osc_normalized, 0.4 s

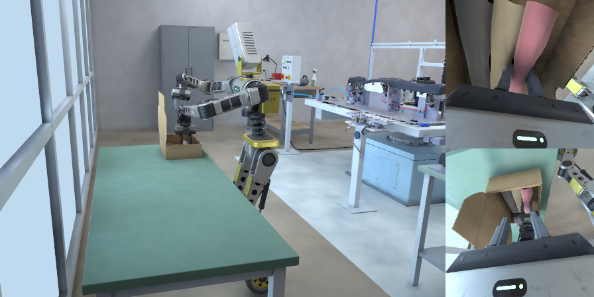R 412 -185 225, 10 54 -84, -99 -4 -14, 44. L 407 -5 39, 0 0 -100, -100 -4 0, 29. Base. Camera 686 2169 580, -22 -94 -25, -98 22 2

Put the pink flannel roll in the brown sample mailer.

[0.000, 0.000, 0.000, 0.000, 0.000, 0.000, 0.20, -0.027, -0.002, -0.084, 0.000, 0.000, 0.000, 0.58, 0.000, 0.000, 0.000]
